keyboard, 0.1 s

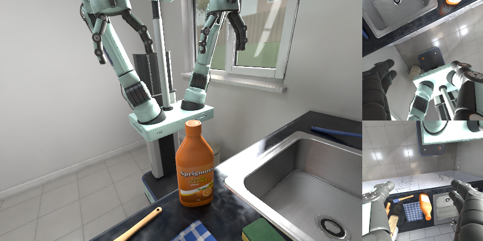R -188 6 599, 13 99 2, 90 -12 41, 138, tips 0 -81 177, 15 80 179, -15 80 179. L 164 12 706, 0 100 0, -97 0 -24, 139, tips 0 82 177, 15 -80 178, -15 -80 178. Camera 1328, -3 42 91, 100 7 0

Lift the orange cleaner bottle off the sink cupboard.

R> d1 f12 s13 i2 e4 l3 x15 thumb 0 1 0 index 0 -3 0 middle 0 -3 0 L> a2 f2 s5 e10 x15 thumb 0 -1 0 index 0 3 0 middle 0 3 0
